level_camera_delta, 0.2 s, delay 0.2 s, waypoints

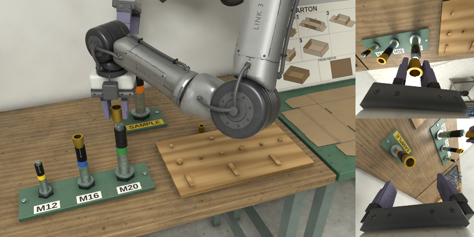R -149 371 1057, -9 91 -41, -11 -41 -90, 94. L -147 460 741, 0 100 0, 100 0 -2, 30. Base. Camera 672, 0 55 84, 100 1 0

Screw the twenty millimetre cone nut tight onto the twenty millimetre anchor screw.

R500500501 L501501500500476500491 B500500500
